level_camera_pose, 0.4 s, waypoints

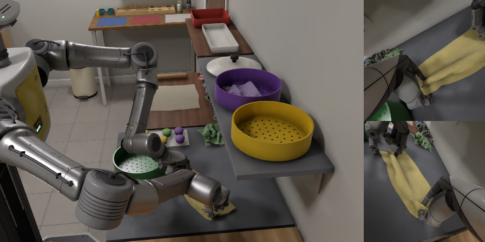R 84 904 840, 0 100 0, 46 0 89, 2, tips 17 38 132, 18 66 133, 7 46 75, -11 43 68. L -35 903 1007, 0 100 0, -84 0 -54, 26, tips 14 -23 134, 16 -83 135, 7 -47 80, -11 -43 71. Base. Camera 919, -1 54 84, 100 3 0
R521726460500600500546500589002t500500500i500500500m500500500r500500500 L491726502500600500416500446026t500500500i500500500m500500500r500500500 B500500500

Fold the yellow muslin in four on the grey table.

R521722460500600500547500588025t497483502i498514502m500500503r500500503 L491723502499600500416500446027t499503500i500502501m500500501r500500501
